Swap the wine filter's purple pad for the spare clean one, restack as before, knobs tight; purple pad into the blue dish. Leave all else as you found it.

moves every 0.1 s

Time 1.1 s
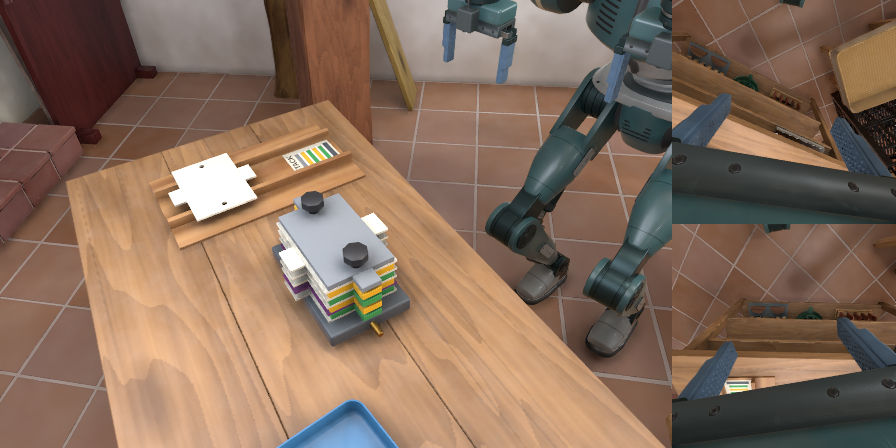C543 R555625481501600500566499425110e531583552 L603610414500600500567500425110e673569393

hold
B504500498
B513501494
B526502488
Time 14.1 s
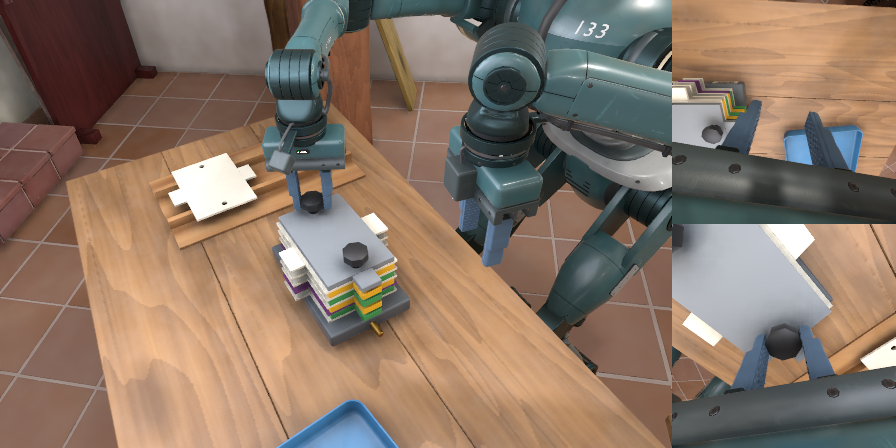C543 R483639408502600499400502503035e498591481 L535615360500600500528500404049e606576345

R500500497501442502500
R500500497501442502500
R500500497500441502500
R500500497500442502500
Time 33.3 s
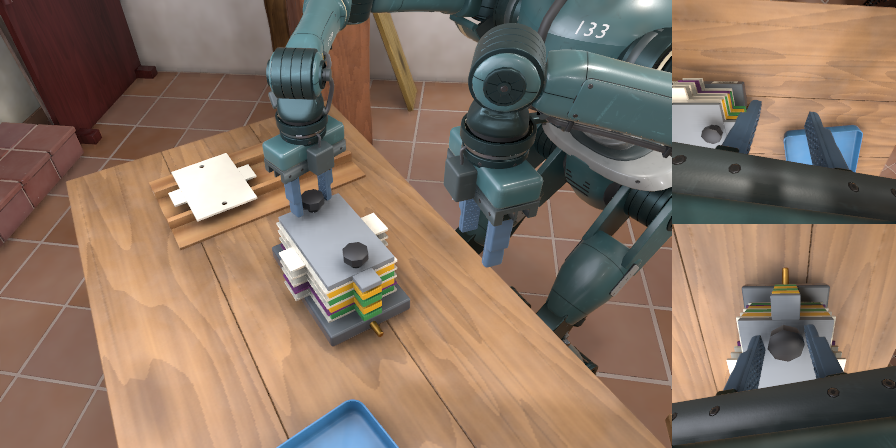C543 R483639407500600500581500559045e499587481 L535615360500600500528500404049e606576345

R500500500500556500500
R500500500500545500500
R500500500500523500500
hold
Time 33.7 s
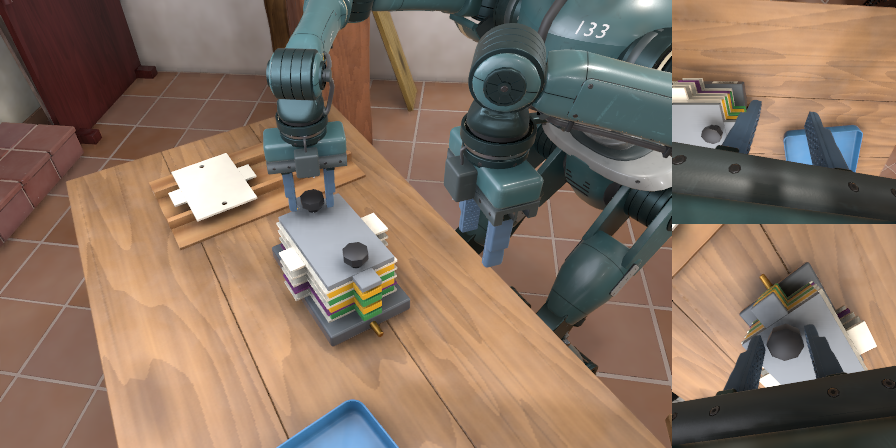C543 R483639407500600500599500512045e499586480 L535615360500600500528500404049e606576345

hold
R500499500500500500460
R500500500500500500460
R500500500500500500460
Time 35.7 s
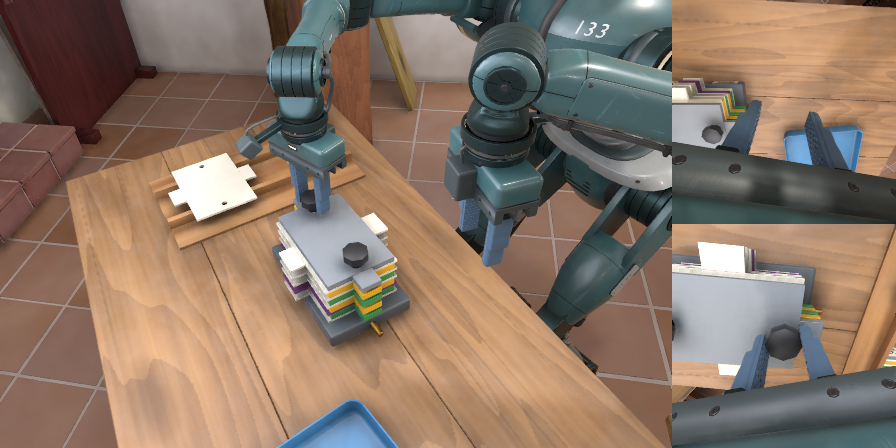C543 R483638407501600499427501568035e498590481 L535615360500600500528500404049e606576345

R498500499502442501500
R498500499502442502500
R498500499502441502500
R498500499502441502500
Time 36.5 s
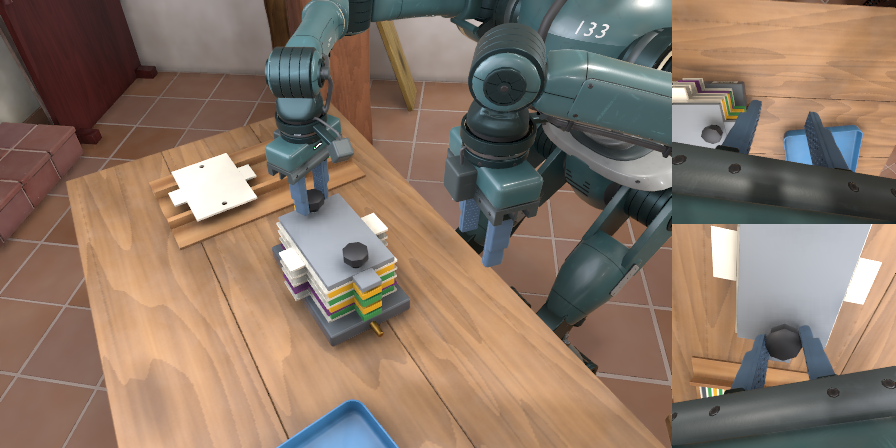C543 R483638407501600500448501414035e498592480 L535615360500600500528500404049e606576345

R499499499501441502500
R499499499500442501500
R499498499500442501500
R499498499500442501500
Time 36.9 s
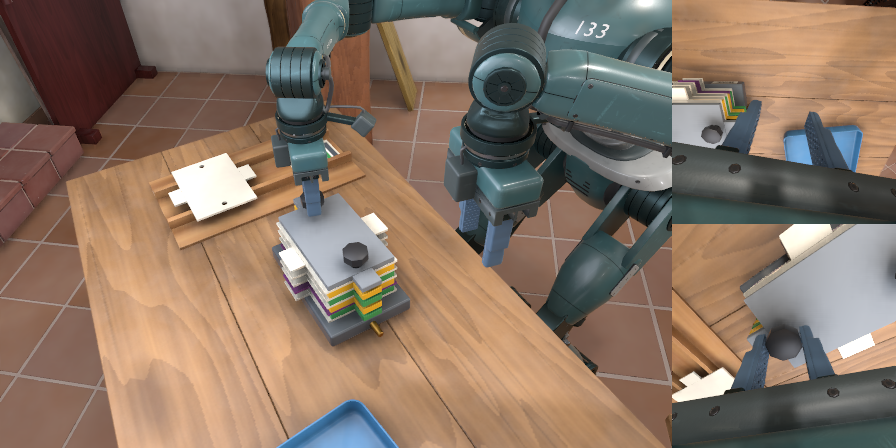C543 R483638407501600500529500404035e498592480 L535615360500600500528500404049e606576345

R499497499500442501500
R499497499500443501500
R499497500501443501500
R499497500501455501500
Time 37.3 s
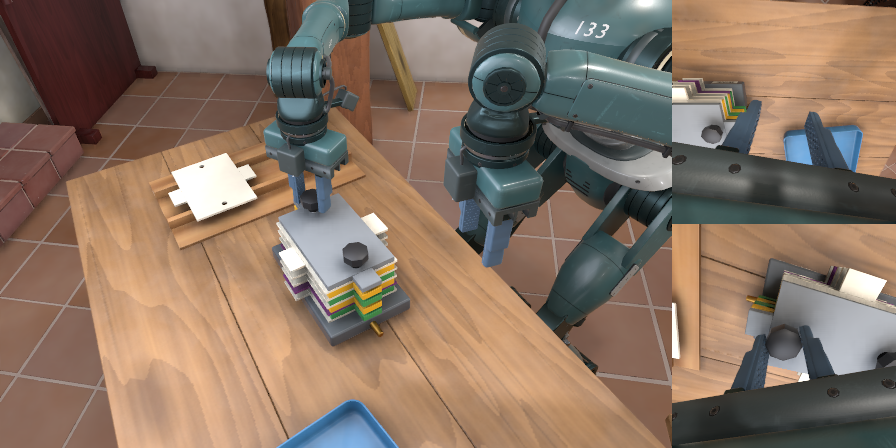C543 R483638407500600500589500455035e498593480 L535615360500600500528500404049e606576345

R499498500500477501500
hold
hold
R499499500500500501510
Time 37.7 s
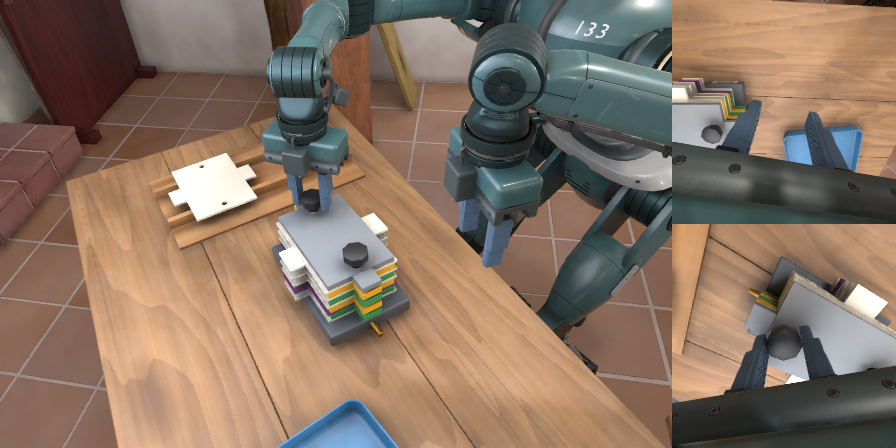C543 R483638407500600500594500466035e498593480 L535615360500600500528500404049e606576345

R499500500500502501500
R499500500500513501500
R500501500500526500500
R500501500500540500500
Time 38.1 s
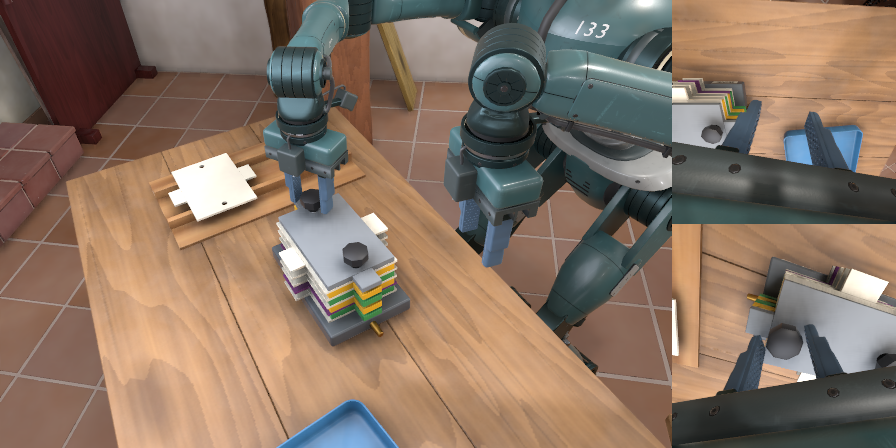C543 R483638407500600500582500443045e498593480 L535615360500600500528500404049e606576345

R500500500500551500500
R500500500499556501500
R500500500499557501500
R500500500499557500500
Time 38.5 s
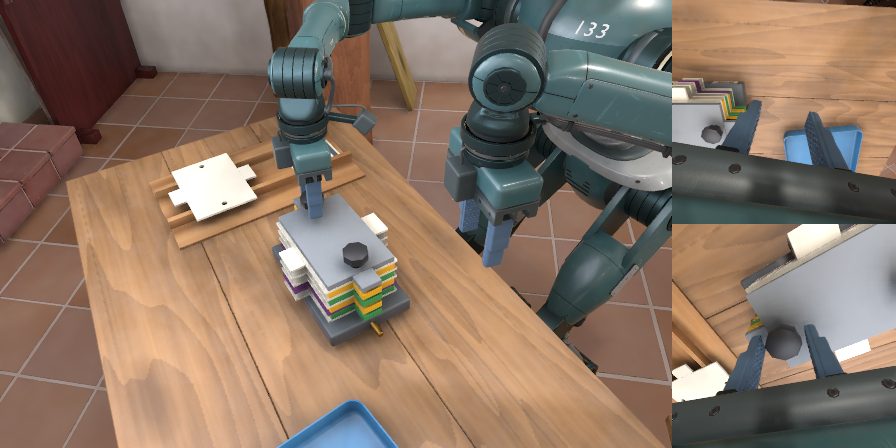C543 R483638407499600500517500401045e498592480 L535615360500600500528500404049e606576345

R500500500499557500500
R500500500499557500500
R500500500499557500500e500496500
R500500500499557500500
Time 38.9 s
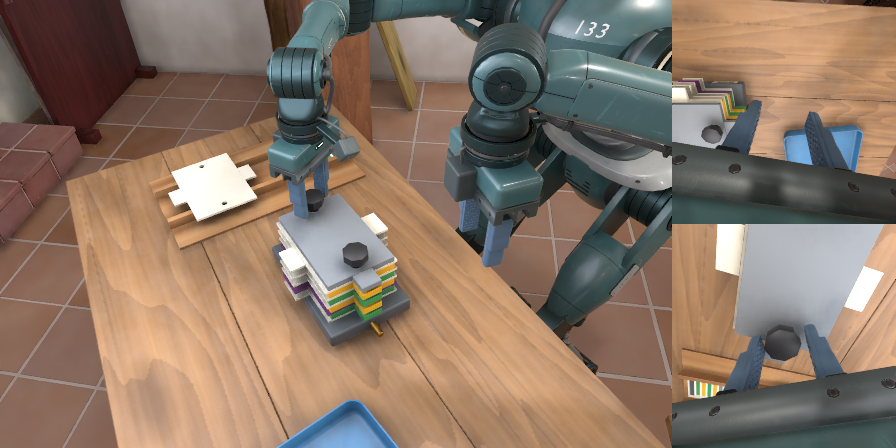C543 R483638407500600500447500415045e498592480 L535615360500600500528500404049e606576345

R500499500499556500500
R500500500500556500500
R500500500500557500500
R500500500499557501500
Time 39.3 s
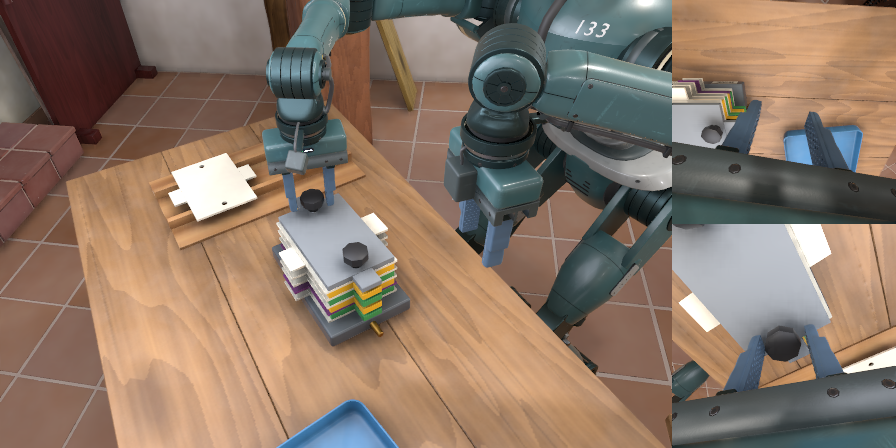C543 R483638407500600500400500490045e498591480 L535615360500600500528500404049e606576345

R500500500499557501500
R500500500499557500500
R500500500499555500500
R500500500500546500500
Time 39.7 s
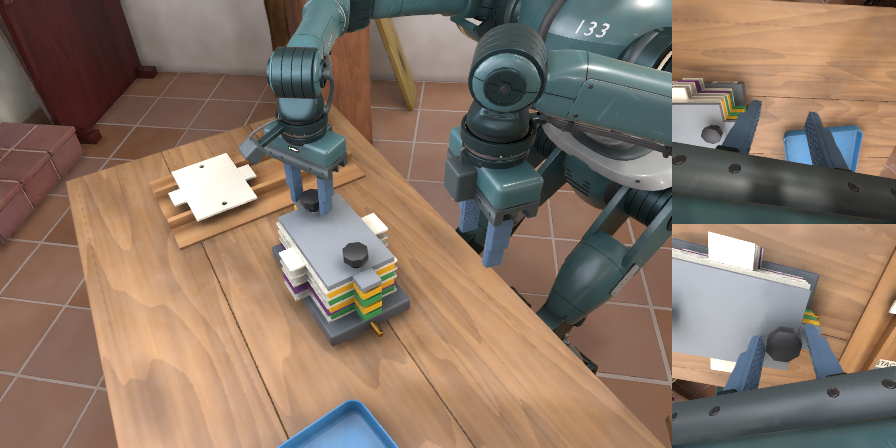C543 R483638407500600500418500557045e498590481 L535615360500600500528500404049e606576345

R500500500500536500500
R500500500500520500500
hold
hold
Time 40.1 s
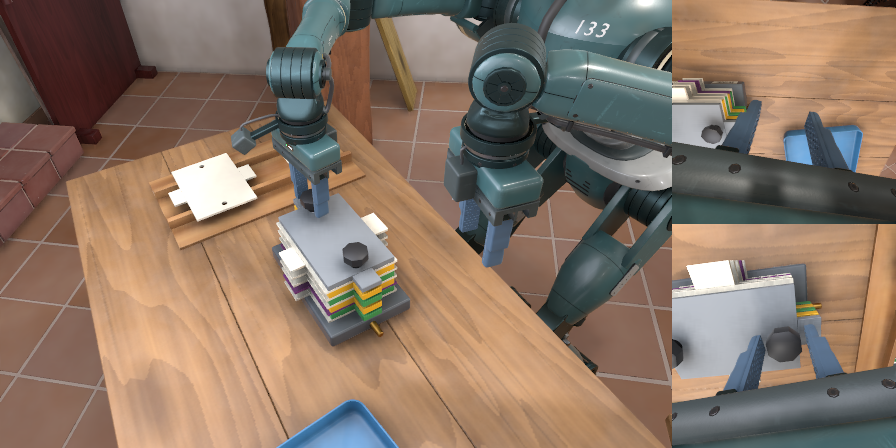C543 R483638407500600500441500581045e498590480 L535615360500600500528500404049e606576345

R500500500500500500460
R500500500500500500460
R500500500500500500460
R500500500500500500464
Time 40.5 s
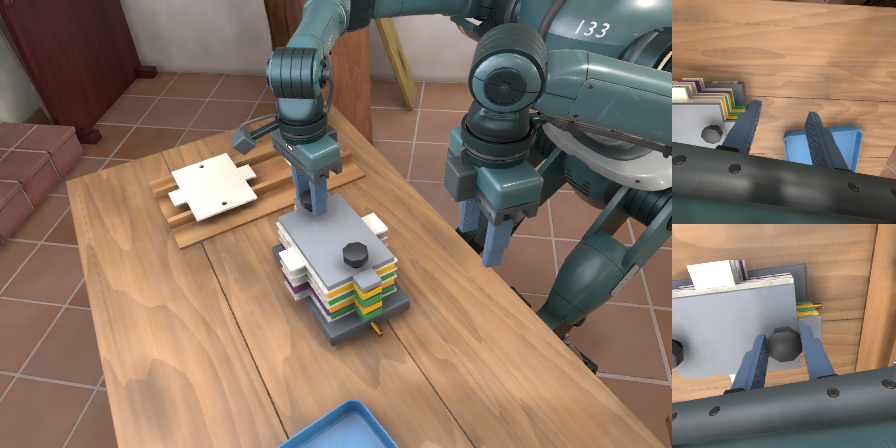C543 R483638407500600500441500581035e498590480 L535615360500600500528500404049e606576345

R500500500500498500500
R500500500500487500500
R500500500500474500500
R500500500500460500500
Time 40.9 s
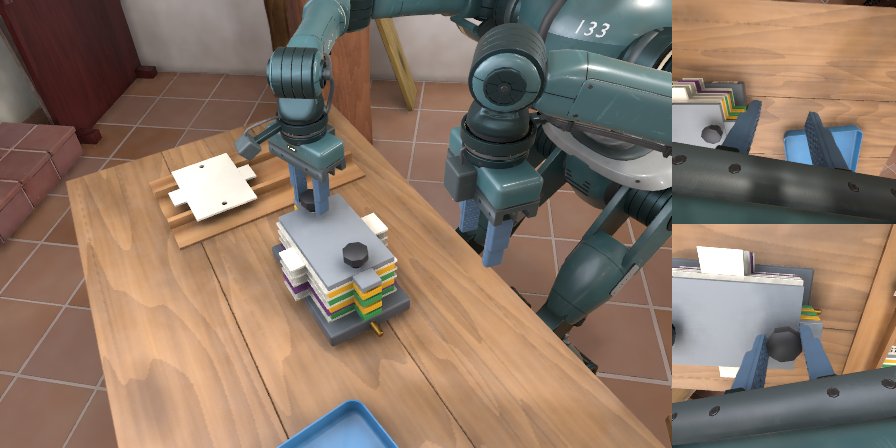C543 R483638407500600500423500564035e498590480 L535615360500600500528500404049e606576345

R500500500501450500500
R499500501501444500500
R499500501501443500500
R499500501501443500500
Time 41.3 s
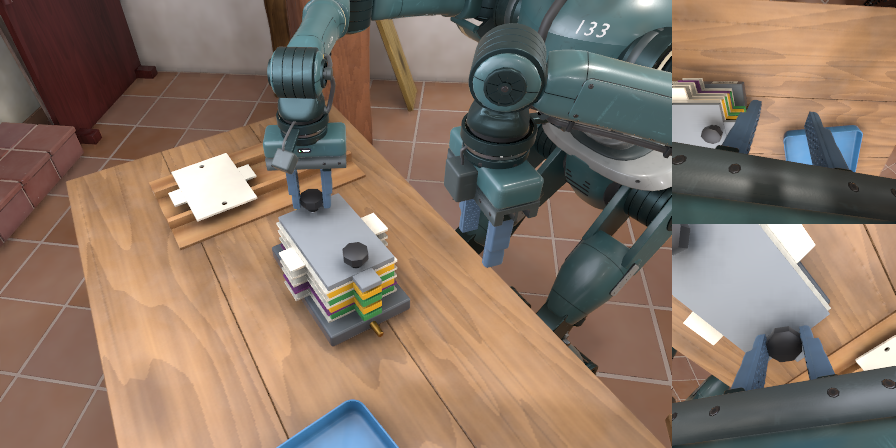C543 R483638407500600500400500500035e498591480 L535615360500600500528500404049e606576345

R499500501501443500500
R499500501501443500500
R498500501501444500500
R498500500501443500500
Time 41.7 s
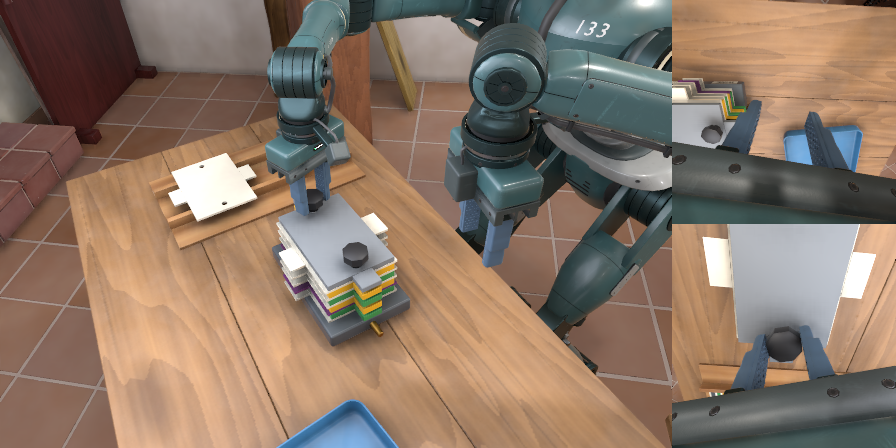C543 R483638407500600500440500420035e498592480 L535615360500600500528500404049e606576345

R498500500501443500500
R498499500501444501500
R497498500500444501500
R497498500500443500500
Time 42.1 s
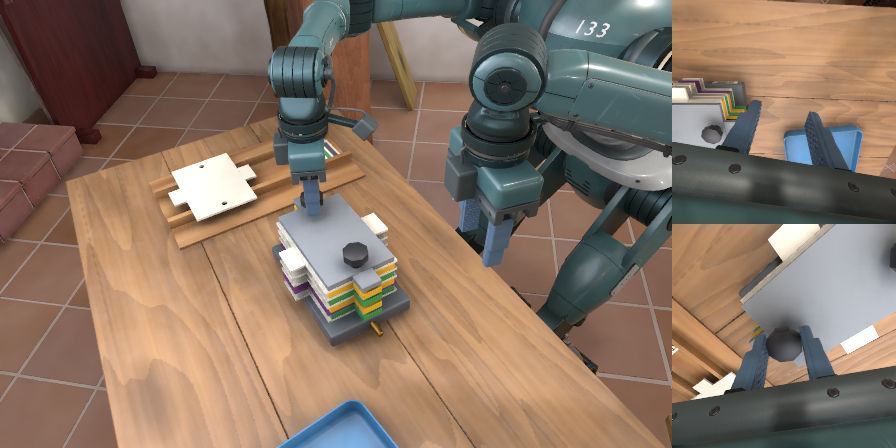C543 R483638407500600500518500402035e498592480 L535615360500600500528500404049e606576345

R497498500500443500500
R497499499500443501500
R498499499500445501500
R497499499500454501500
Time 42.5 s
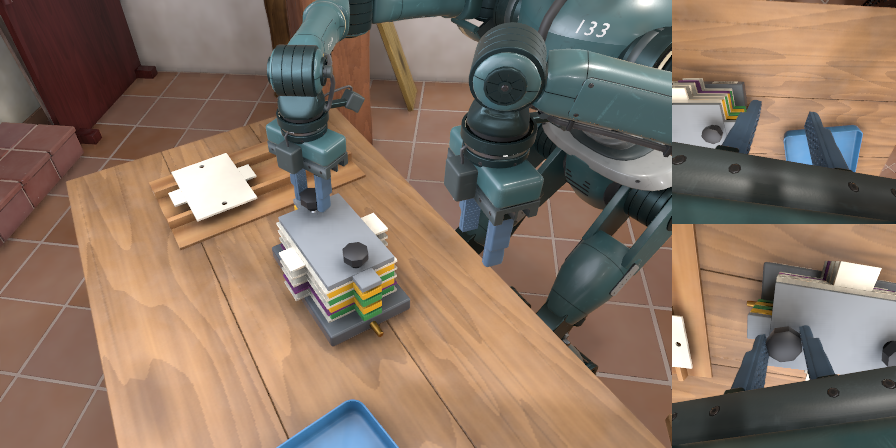C543 R483637407500600501583500444035e498592480 L535615360500600500528500404049e606576345

R498499499500465501500
R498500499500480501500
hold
hold
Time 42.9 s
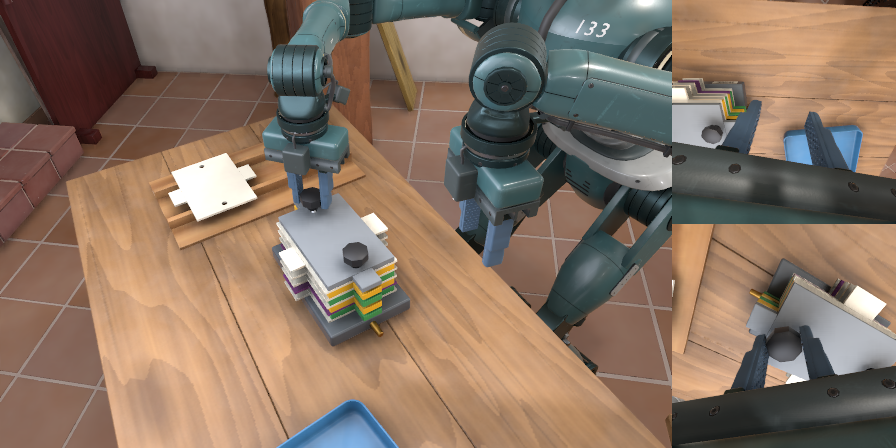C543 R483637407500600501594500466035e498593480 L535615360500600500528500404049e606576345

hold
R498494498
R499488499499503500500 L499500500
R500482504499513501500 L494501503
R502483512499525500500 L488501507
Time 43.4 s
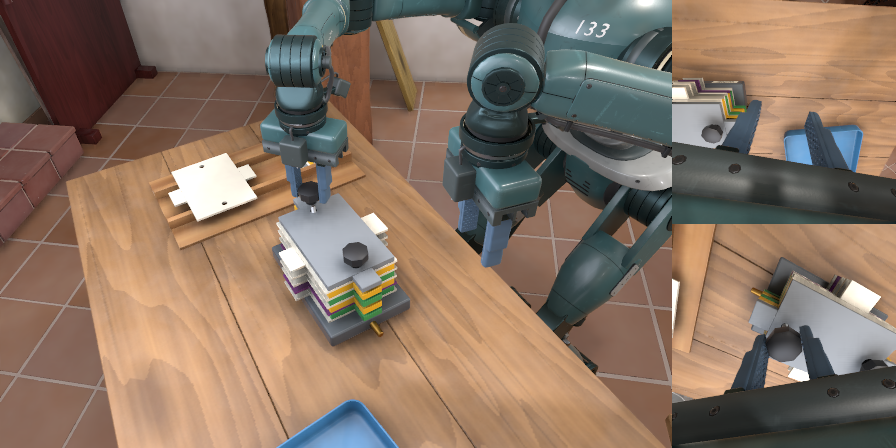C543 R483634407500600500593500463035e498590480 L535615360500600500528500404049e605576345

R503488518499538500500 L476503513
R505496522499547500500 L465504517
R505500523500552500500e492495526 L457505522
R505500524500553500500 L454505524
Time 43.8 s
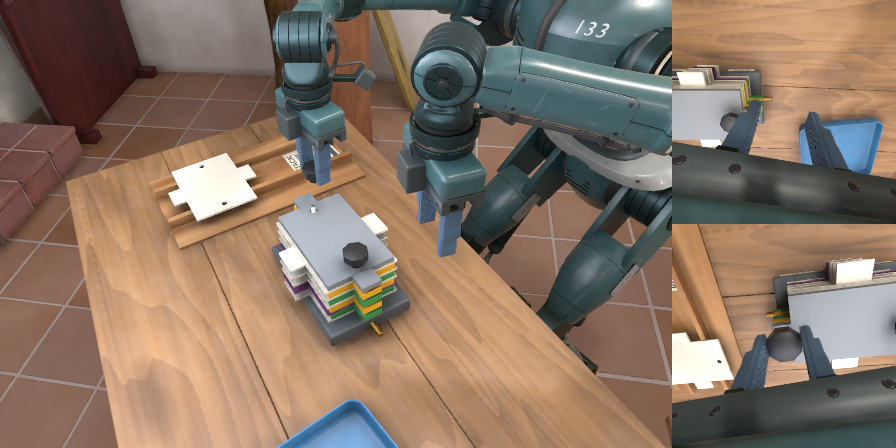C543 R484630415499600500558500419035e494588490 L523616366500600500528500404049e592575350

R505500524499553500500 L453506524
R505501524499552500500 L456510523
R505502524499552499500 L464519519
R505505523500552499500 L474526513e477509515
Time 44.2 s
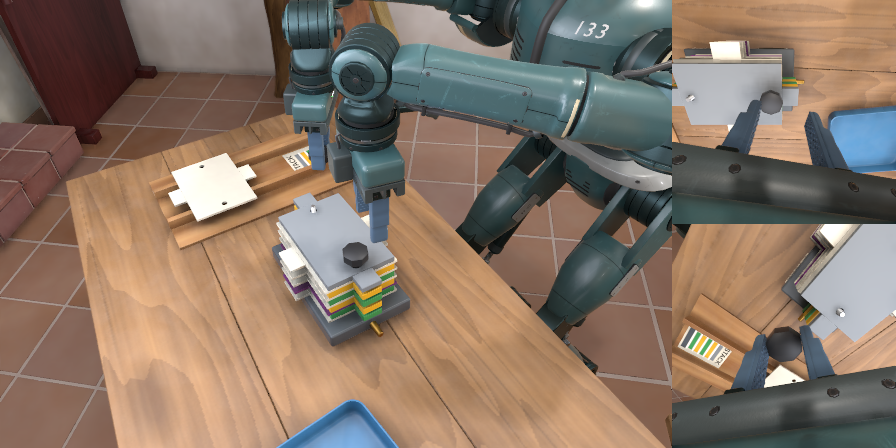C543 R487631427499600500477500403035e492587501 L503621377500600500528500404049e575577361

R505511523500552500500 L486525506
R505519522500550500500 L494518503
R504532519499541500500 L499509500
R503543513500529500500
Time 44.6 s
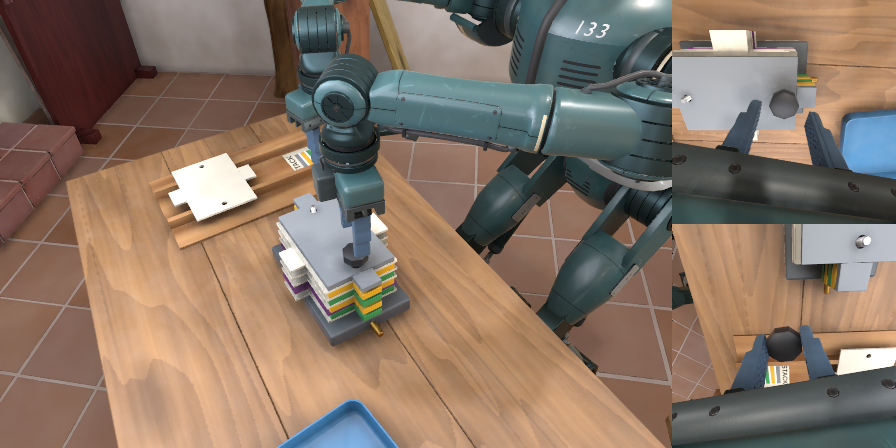C543 R488639436500600500420500440035e490590511 L499629378500600500528500404049e571580363

R501550507500515500500e497519507
R500551502e498518502 L500500500
R500545500e498520500
R500536500e499517499
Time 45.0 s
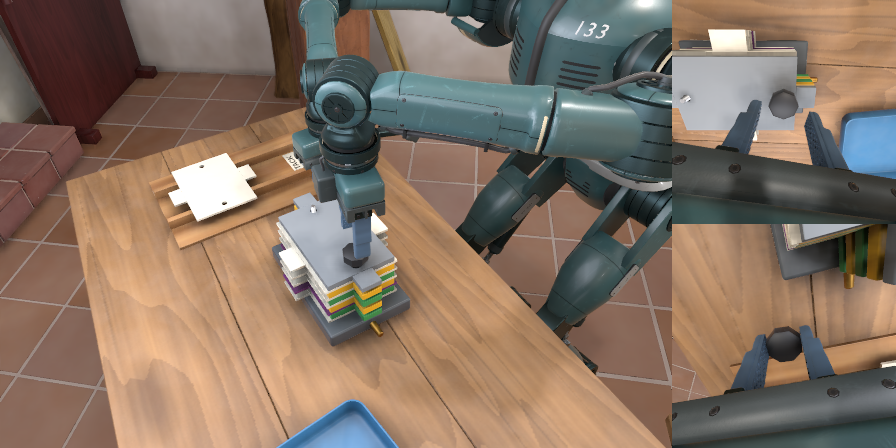C543 R489659437500600500413500451035e489599512 L499629378500600500528500404049e571580362

R500524500
R500516500 L501501500
hold
R500502500
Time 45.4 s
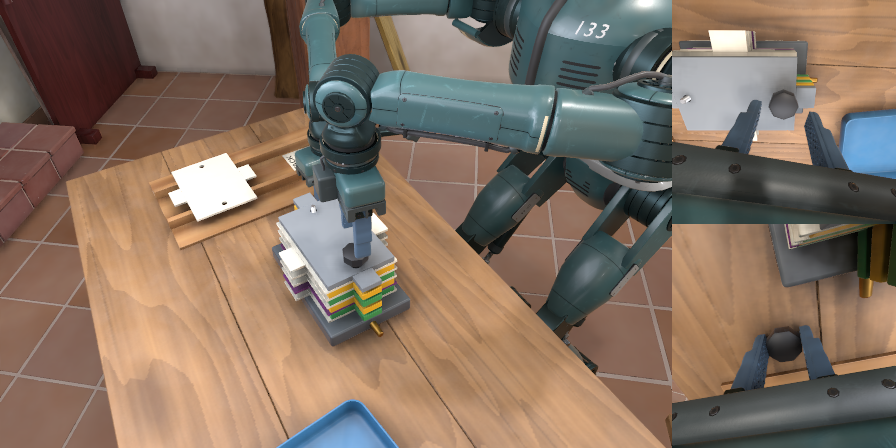C543 R489666437500600500413499451035e489602512 L499629378500600500528500404049e572580362

hold
hold
L499505500500510500500
L498510500500519500500
L498516499500522500500
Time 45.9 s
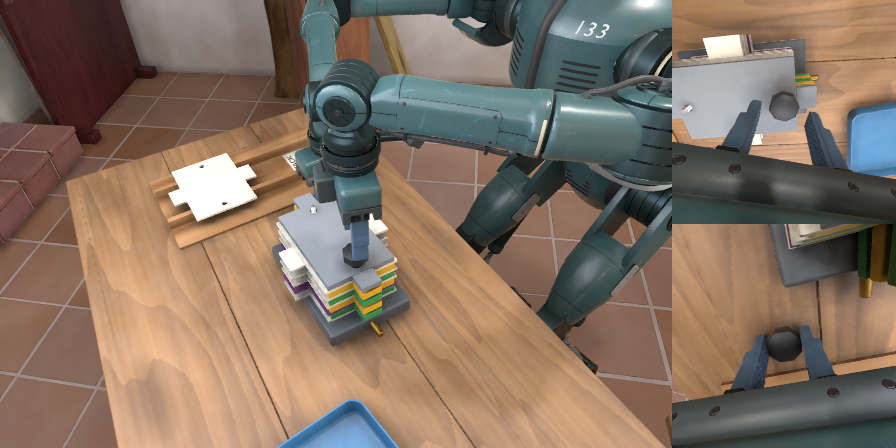C543 R489666437500600500413499451035e489602512 L499630378500600500519500402049e571581362

L499518499500520500500
L500517500500513500500
R500502500500500500513 L500513500500505500460
L499507500500501500460
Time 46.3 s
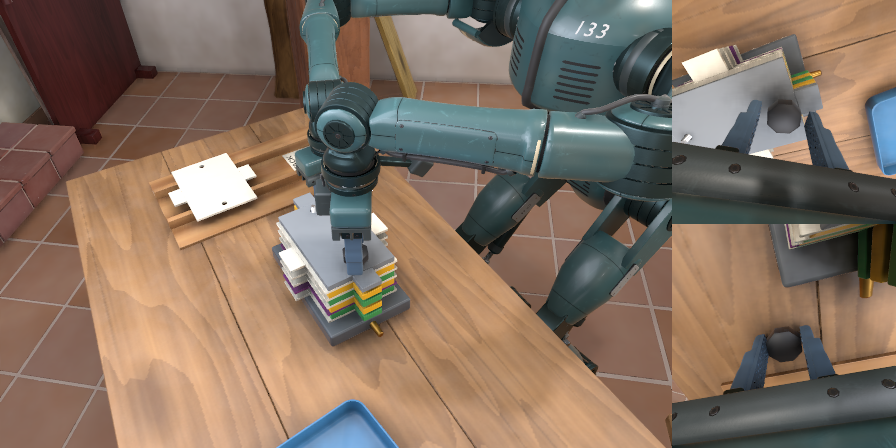C543 R489666437500600500413500451040e489602512 L499637378500600500496500400047e571585361

L500502500500500500460
L500500500500500500463
L500500500
hold
R500499500 L500500500500496500500
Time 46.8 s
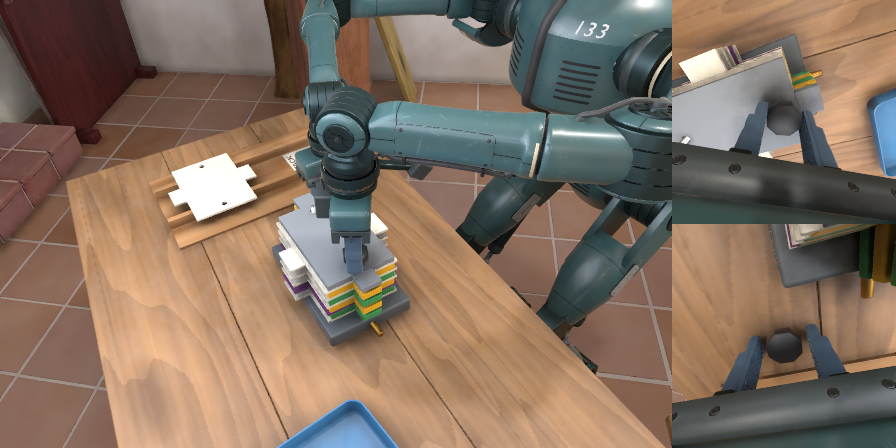C543 R489667437500600500413500451048e489602512 L498638378500600500496500400035e571585361

R500495500 L500500500500477500500
R500488500 L500500500500457500500e500494502
R500477500 L500500500500446500500
R500467500 L500500500500443500500
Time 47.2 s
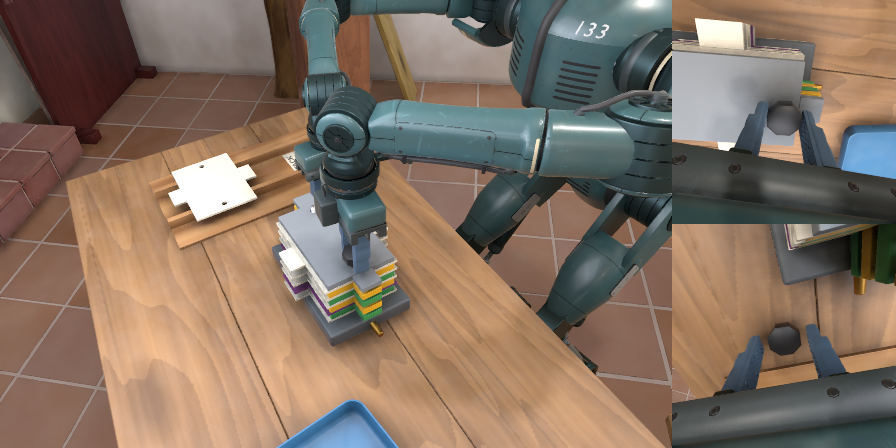C543 R489662437500600500413499451048e489600512 L498638378500600500545500411035e571584361

R500458500 L500500500500442500500
R500454500 L500500500500442500500
R500456500 L500500500500442500500e500492503
R500463500 L500500500500442500500
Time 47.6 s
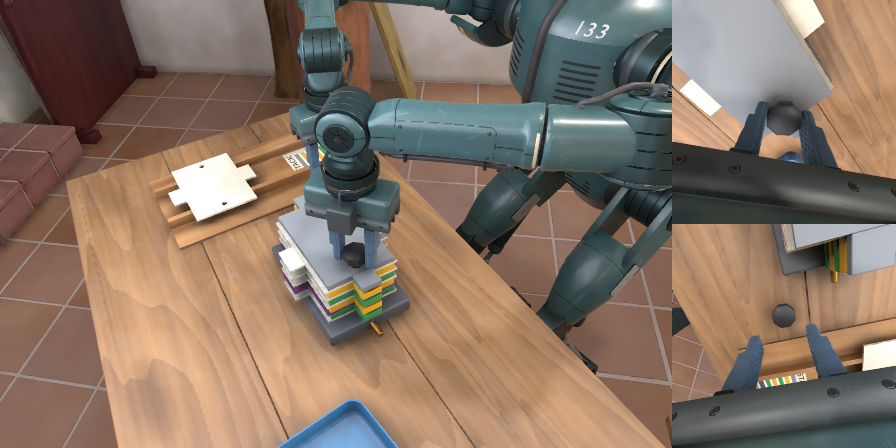C543 R489644437499600499413499451048e489592513 L498638378500600500596500473035e571582362

R500473500 L500500500500443500500
R500483500 L500500500500443500500
L500500500500442500500
R500498500 L500500500499442500500e500491504
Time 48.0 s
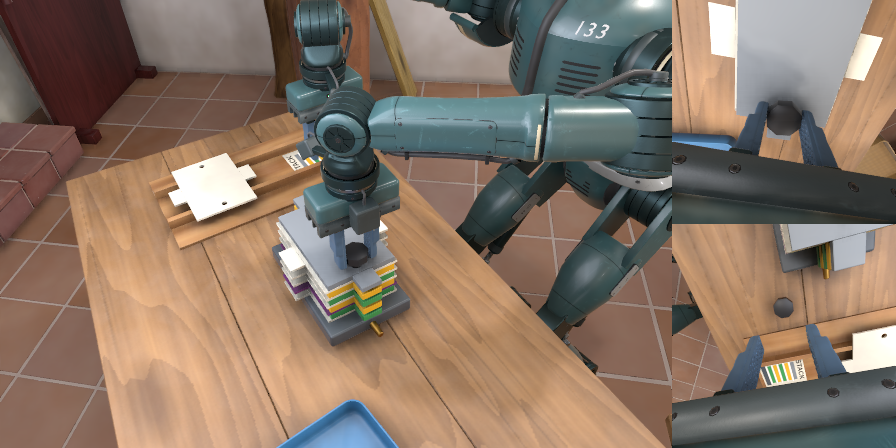C543 R489635437499600500413499451048e490588512 L499638378500600500585500553035e571579363

L500500500499442500500
L500500500499442500500
L500500500499442500500
L500500500499442500500e500490506
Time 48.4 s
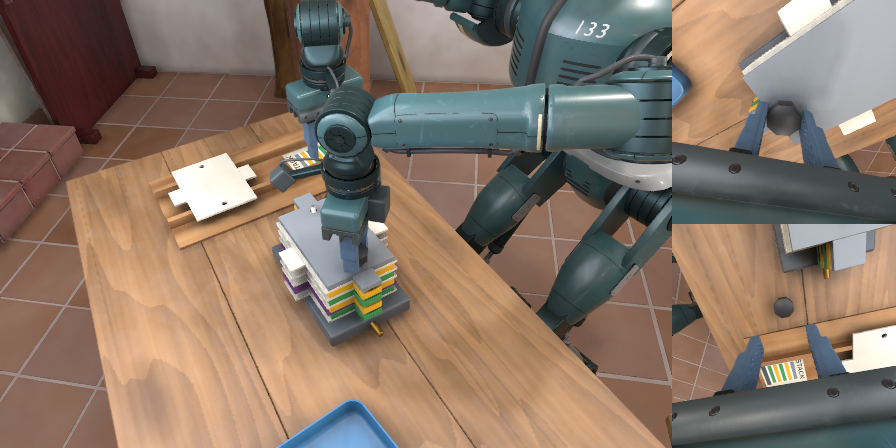C543 R489635437500600500413499451048e490588512 L499638378500600501518499598035e571576364

L500500499499442500500
L500500499499443500500
L500500499499443500500
L500500499499442500500e499490508
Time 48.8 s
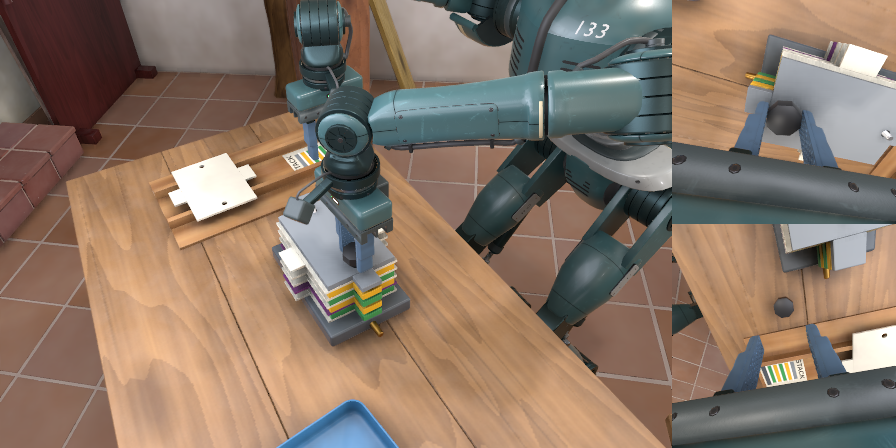C543 R489635437500600500413500451048e490588512 L498638378500600501439499579035e571573366

L500500499499442500500
L500500499499442500500e499495504
L500500499499442500500
L500500499499442500500e499499501
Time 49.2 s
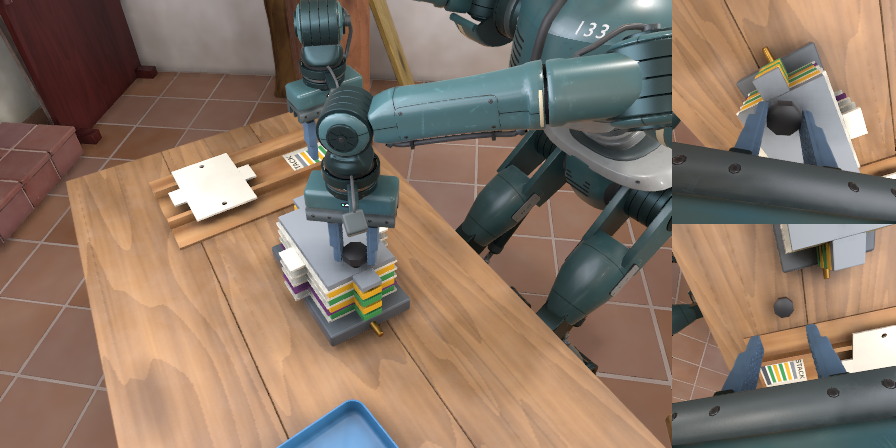C543 R489635437500600500413499451048e490588512 L498638378500600501400500508035e571570368

L500500499499443500500
L500500499499443500500
L500500499499443500500
L500500499500447500500
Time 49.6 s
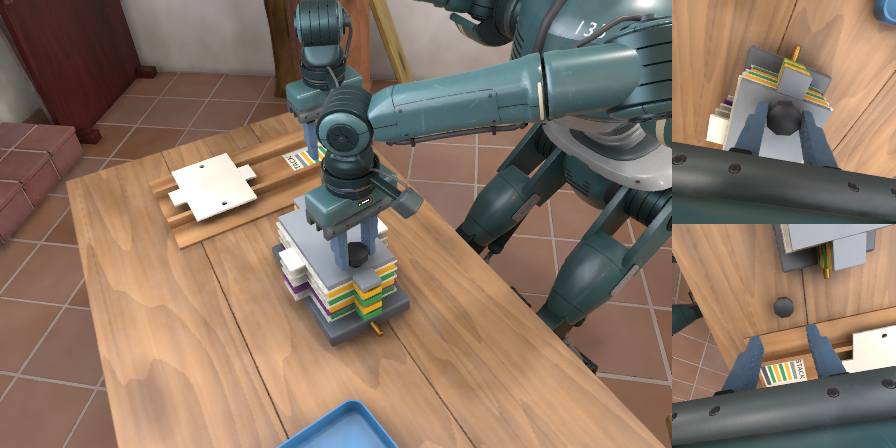C543 R489635437500600500413499451048e490588512 L498638378500600500420500440035e571568370

L501500499500467500500
L501500499500487499500
hold
hold
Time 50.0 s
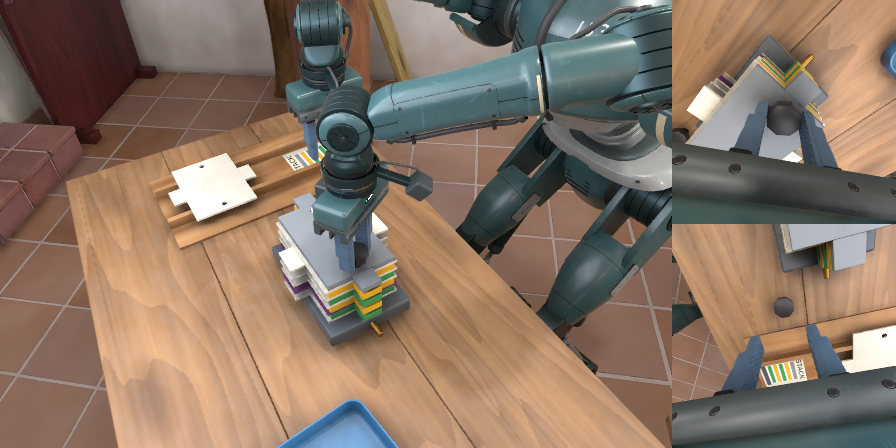C543 R489635437500600500413500451048e490588512 L498638378500600500450500413035e571567371

L501500499500501499510
hold
hold
hold
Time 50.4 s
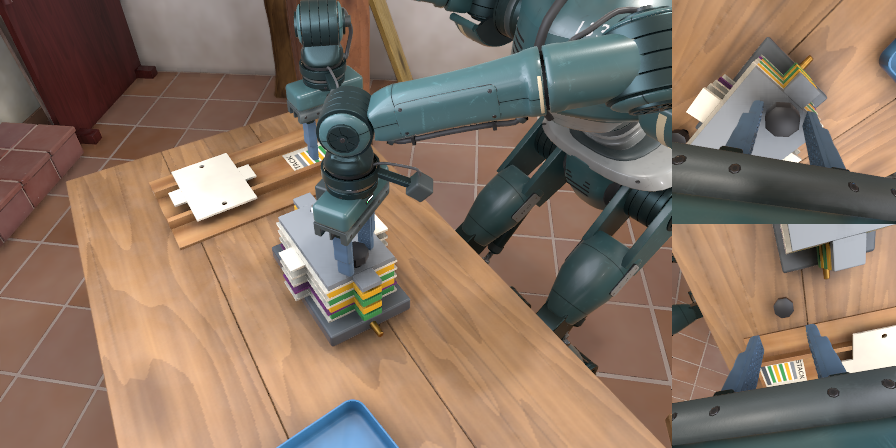C543 R489635437500600500413500451048e490588512 L499638378500600500450500413045e571567371

L499500501500503500500
L499500500500518500500
L500500500500536500500
L500500500500549500500
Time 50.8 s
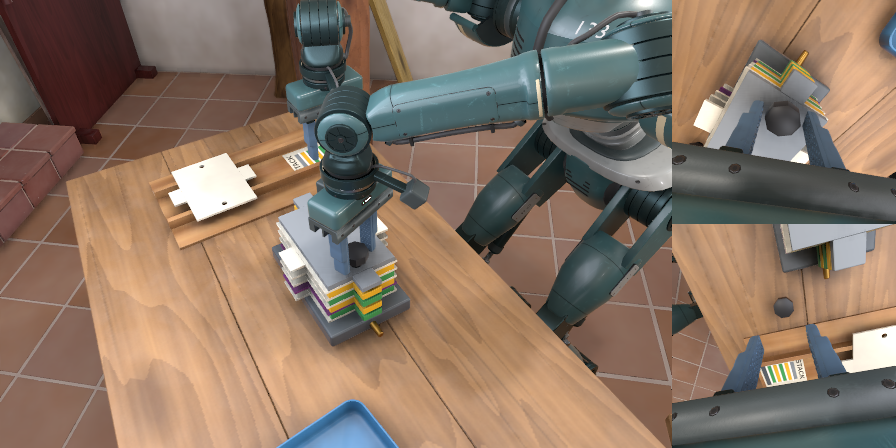C543 R489635437500600500413499451048e490588512 L498638378500600500436500423045e571568370

L500500500500555500500
L500501500500557500500
L500500500500557500500
L500500500500557500500
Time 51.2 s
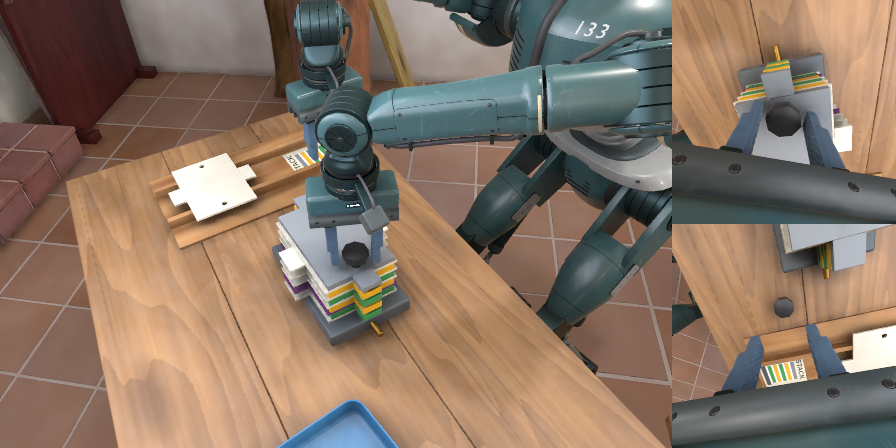C543 R489635437500600500413500451048e490588512 L498638378500600500400500502045e571572367

L500500500500557500500
L500500501500558499500
L500500501500558499500
L499500500500558500500
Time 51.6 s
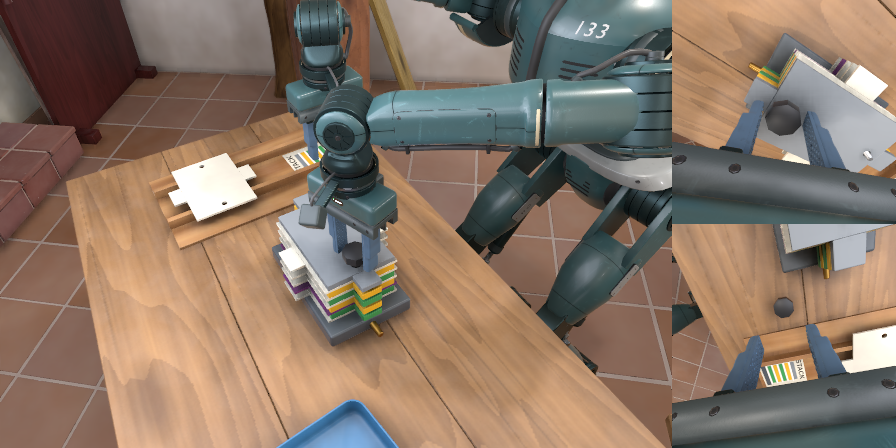C543 R489635437500600500413499451048e490588512 L498638378500600500434501575045e571576365

L500500499501558500500
L500500500501557500500e500505497
L500500500500557500500
L499500501500558500500
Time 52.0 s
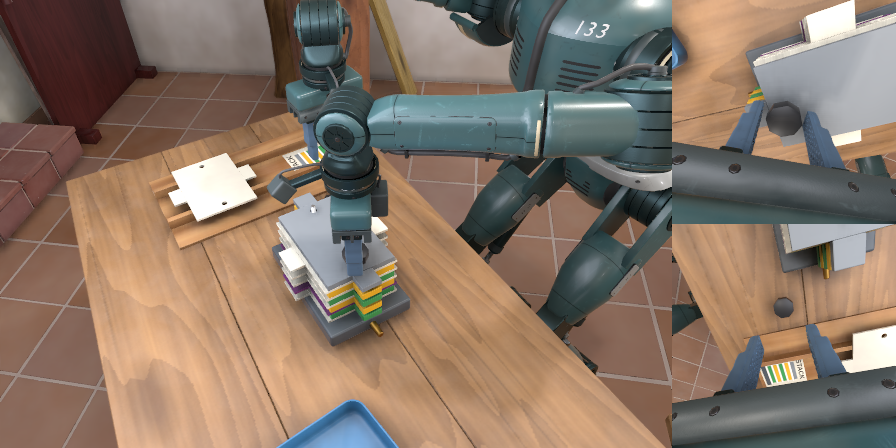C543 R489635437500600500413499451048e490588512 L498638378500600500511500599045e571579363

L500500500500558500500
L500500500500557500500
L500500500500558500500
L499501500500558500500
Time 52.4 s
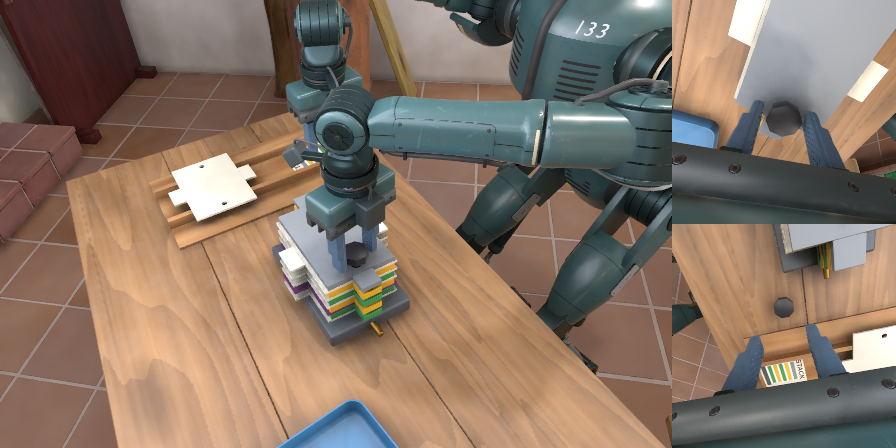C543 R489635437500600500413499451048e490588512 L498638378500600500581500559045e571582362

L499500500500558500500e501503499
L500500500500557500500
L500500500500558499500
L500500500500557499500
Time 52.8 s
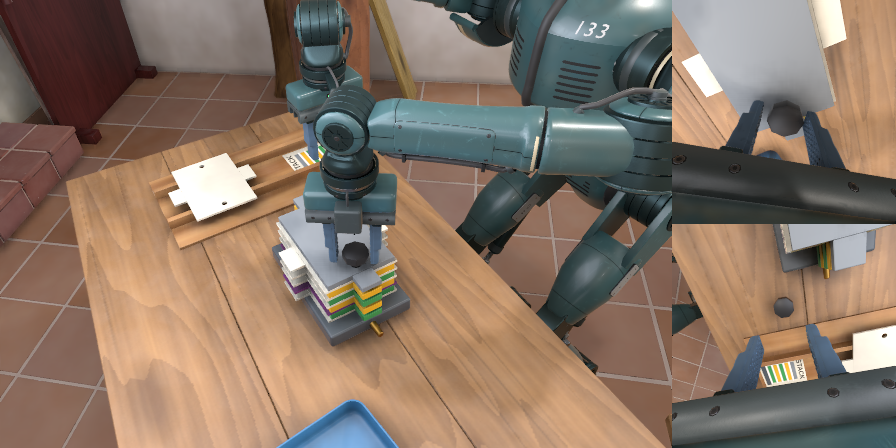C543 R489635437500600500413500451048e490588512 L498638378500600500598500480045e571584362

L500500501500558500500
L500500500500558500500
L500500500500557500500
L499500500500553500500e500501500
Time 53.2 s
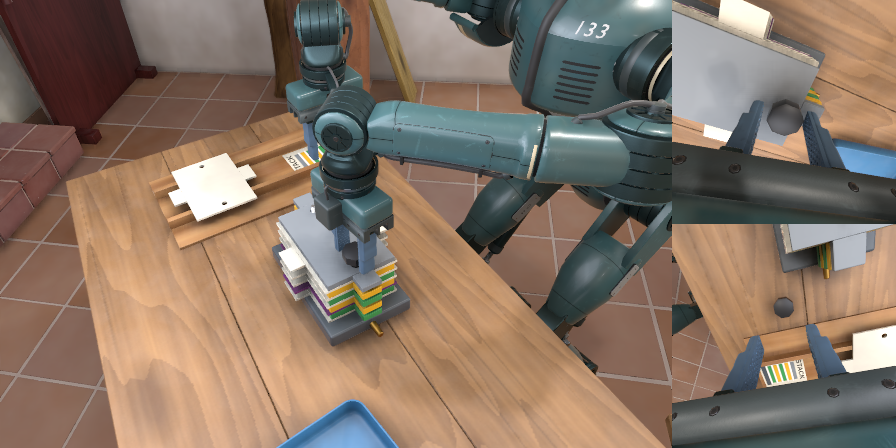C543 R489635437500600500413499451048e490588512 L498638378500600500560500420045e571586361

L500500500500545500500
L500500500500527500500
L500500500500511500500
hold
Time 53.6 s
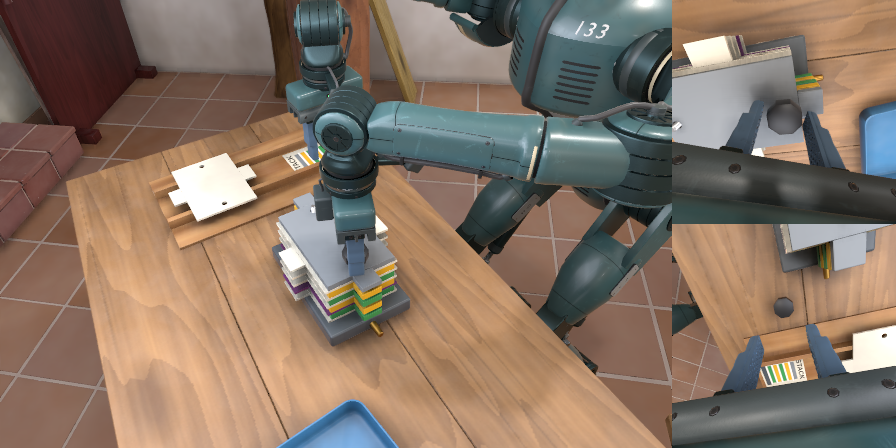C543 R489635437500600500413500451048e490588512 L498638378500600500511500401045e571587361

L500500500500500500460
L500500500500499500460
L500500500500499500460
hold
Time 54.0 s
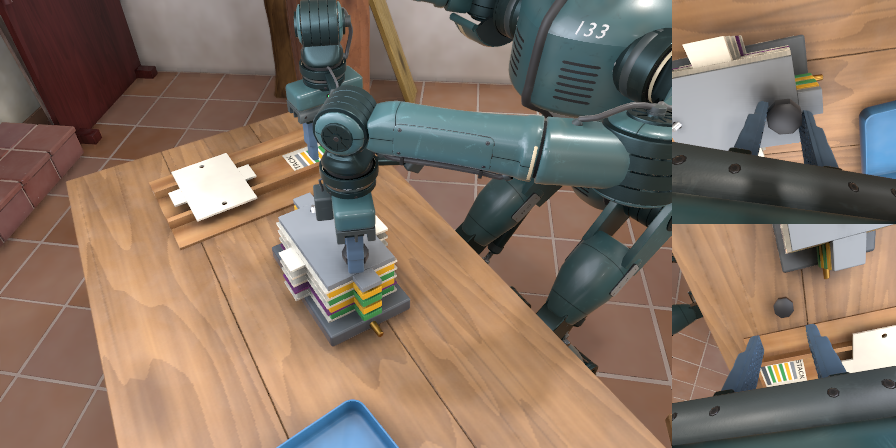C543 R489635437500600500413500451048e490588512 L498638378500600500511500401035e571587361

L500500501500496500500
L500500501500478500500
L500500501500457500500
L500500501500445500500
